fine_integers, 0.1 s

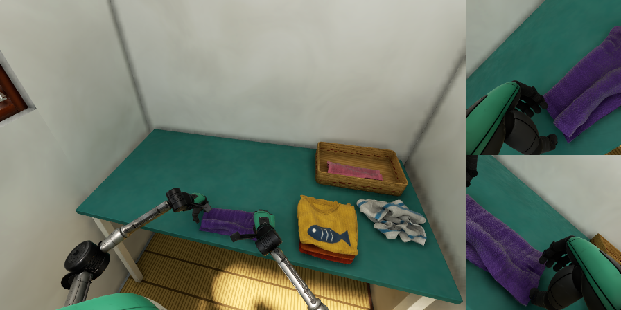R 678 -91 848, 27 12 -96, 93 24 29, 44, tips 15 18 124, 21 77 125, 4 78 125, -13 78 122, -27 80 109. L 664 144 862, -3 0 -100, -100 2 3, 44, tips 15 -17 124, 21 -76 125, 4 -77 125, -13 -77 122, -27 -79 110. Base. Camera 141 -189 1651, 74 25 -62, 30 -95 -4
67791,-9119,84837,18175,23572,3921,4400,1537,1849,12397,2106,7671,12521,434,7826,12498,-1251,7814,12172,-2736,8030,10921,66388,14443,86218,21827,-22313,-375,4419,1480,-1730,12415,2103,-7633,12513,398,-7666,12492,-1266,-7686,12181,-2748,-7860,10965,0,0,0

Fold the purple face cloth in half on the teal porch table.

67945,-8722,84348,18833,23918,2949,3494,1537,2849,12297,2106,7071,12522,434,7426,12498,-1255,7778,12170,-2734,8004,10923,66372,14446,86230,21824,-22312,-374,4413,1498,-1766,12413,2099,-7640,12511,401,-7673,12488,-1263,-7698,12179,-2744,-7880,10963,6,-4,-2
